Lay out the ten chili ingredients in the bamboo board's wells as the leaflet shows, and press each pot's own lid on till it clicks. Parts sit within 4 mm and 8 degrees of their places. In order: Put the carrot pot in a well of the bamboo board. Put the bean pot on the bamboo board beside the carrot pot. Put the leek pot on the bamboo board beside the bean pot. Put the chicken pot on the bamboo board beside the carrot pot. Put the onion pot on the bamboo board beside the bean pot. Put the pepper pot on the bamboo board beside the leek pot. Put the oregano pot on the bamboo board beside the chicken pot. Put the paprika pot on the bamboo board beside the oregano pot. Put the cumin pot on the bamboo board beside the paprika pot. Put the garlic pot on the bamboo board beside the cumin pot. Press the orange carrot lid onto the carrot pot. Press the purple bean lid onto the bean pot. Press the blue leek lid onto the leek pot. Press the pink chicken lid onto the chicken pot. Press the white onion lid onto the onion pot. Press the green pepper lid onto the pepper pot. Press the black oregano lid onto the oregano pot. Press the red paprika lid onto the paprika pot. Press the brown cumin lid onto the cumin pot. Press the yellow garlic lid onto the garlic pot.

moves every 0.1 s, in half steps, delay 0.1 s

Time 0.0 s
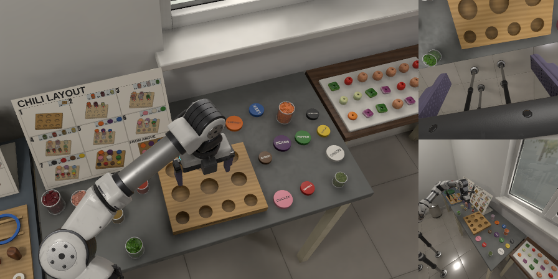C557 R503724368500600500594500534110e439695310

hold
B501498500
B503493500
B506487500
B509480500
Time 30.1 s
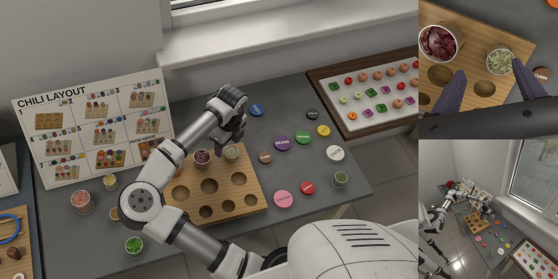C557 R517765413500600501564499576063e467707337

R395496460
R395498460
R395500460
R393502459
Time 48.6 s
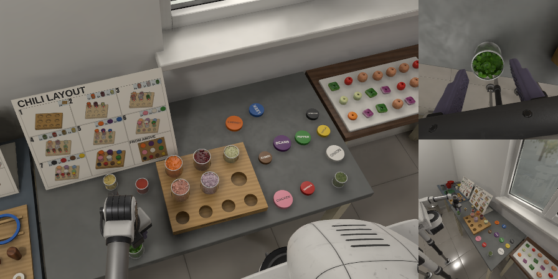C557 R456776341500600500574500567057e470723252

R500534500
R502526501
R500516500
R500506500
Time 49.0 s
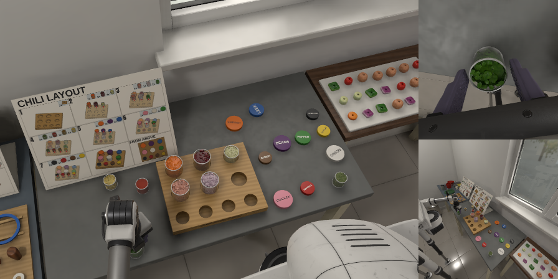C557 R456783341500600500574500567057e470726252

hold
hold
R500500500500500500480
hold
hold
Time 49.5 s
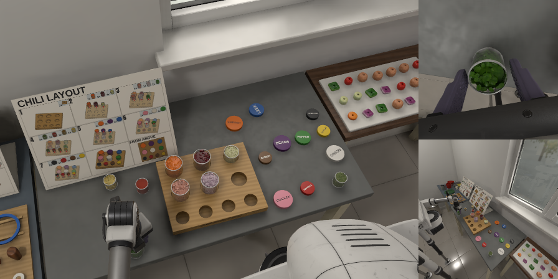C557 R456783341500600500574500567057e470727251

hold
hold
hold
R500498500500500500491
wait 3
R507484505
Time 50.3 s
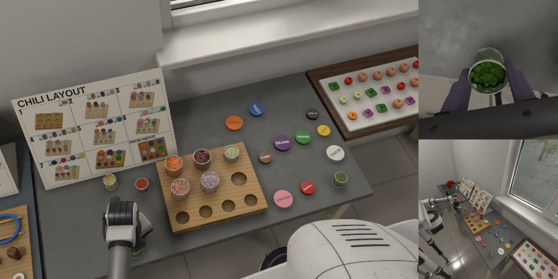C557 R456783341500600500574500567045e470727251

R518468514
R543452531
R567446548
R582444559
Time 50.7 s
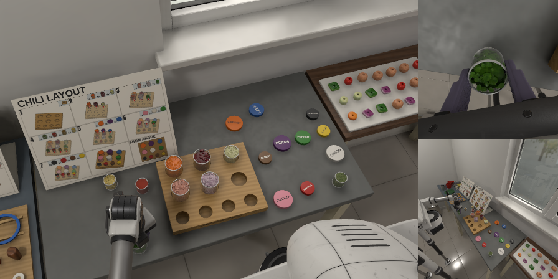C557 R460778344500600500574500567045e469724254

R586450563
R588458563
R589462566
R589466566
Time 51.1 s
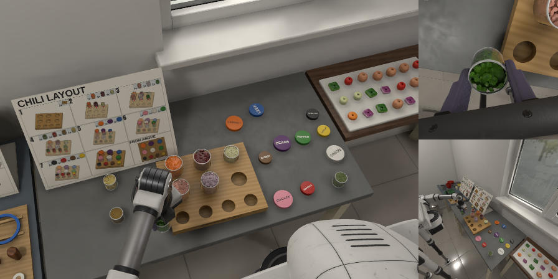C557 R477767357499600500574500567045e463716267

R591470567
R591476567
R593478568
R594484570
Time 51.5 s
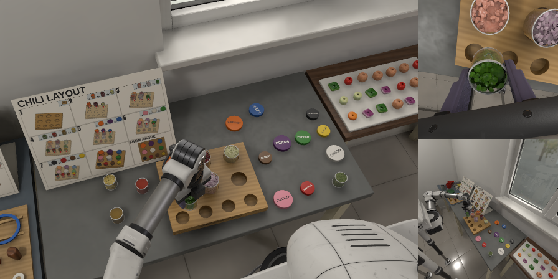C557 R496761370499600500574500567045e459709288

R594490570e511466618
R592500570
R591512567
R585534562
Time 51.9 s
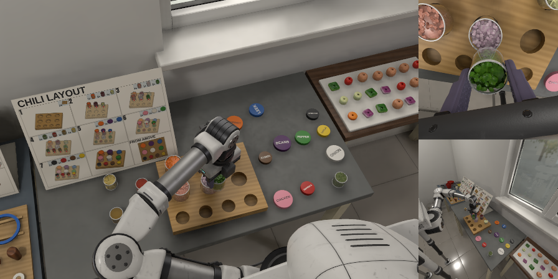C557 R515759385500600500574500567045e461702312

R572554555
R546558535
R522548516
R505528504
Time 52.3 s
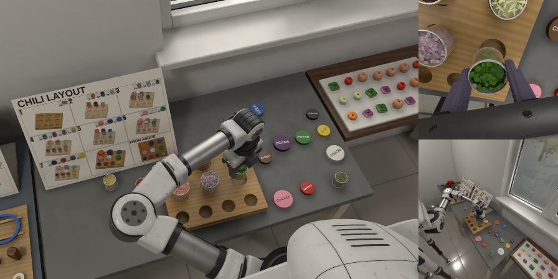C557 R530768395500600500574500567045e466704332

R500510500
hold
hold
R500512500
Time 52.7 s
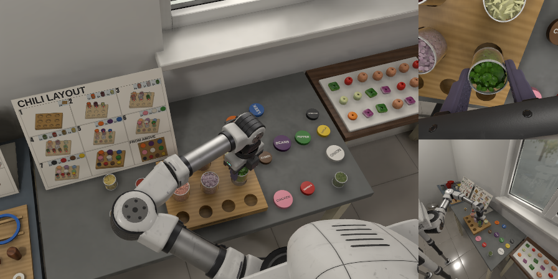C557 R531772396500600501574500567045e466706333

R500526500
R500534500
R500532500
R500526500
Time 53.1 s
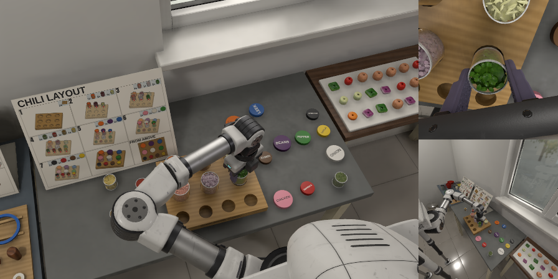C557 R531776396500600500574500567045e465708334

R500520500
hold
hold
R500500500
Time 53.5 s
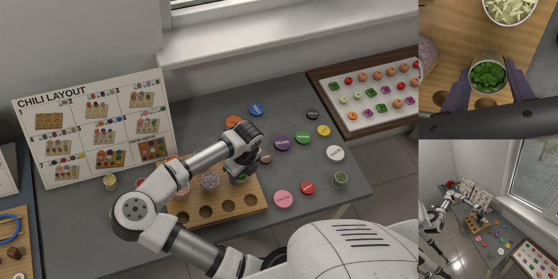C557 R531780396500600500574500567045e465710334

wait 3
R500500500500500500514
R500500500500500500510
hold
hold
